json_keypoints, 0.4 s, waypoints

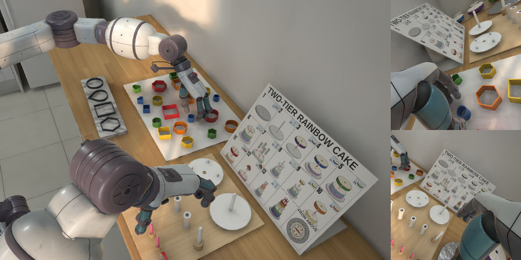R 518 -584 1127, 0 0 -100, 100 0 0, 119, tips 21 -14 152, 30 130 154, 6 130 155. L 865 -142 909, 2 -4 -100, -31 95 -4, 42, tips 21 -27 153, 34 -89 155, 9 -89 154. Base. Camera 339 -887 1711, 42 58 -70, 84 -54 6
{"right": {"points": [517.7, -583.7, 1247.3, 448.3, -583.7, 1127.2, 587.3, -583.7, 1127.3], "thumb": [21.3, -13.7, 151.9], "index": [29.9, 129.6, 153.6], "middle": [5.8, 130.3, 154.5]}, "left": {"points": [862.9, -137.6, 1028.7, 855.2, -112.6, 907.6, 874.3, -171.3, 910.0], "thumb": [21.4, -26.8, 153.1], "index": [33.7, -88.9, 154.6], "middle": [8.7, -89.2, 154.3]}, "base": [0.0, 0.0, 0.000]}

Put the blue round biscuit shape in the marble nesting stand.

{"right": {"points": [517.8, -583.8, 1247.2, 448.4, -583.9, 1127.1, 587.4, -583.8, 1127.3], "thumb": [21.2, -13.5, 151.9], "index": [30.0, 129.5, 153.6]}, "left": {"points": [863.3, -138.4, 1004.9, 855.6, -113.5, 883.8, 874.7, -171.9, 886.2], "thumb": [21.8, -27.2, 153.1], "index": [33.3, -88.9, 154.6]}, "base": [-0.1, 0.0, 0.000]}
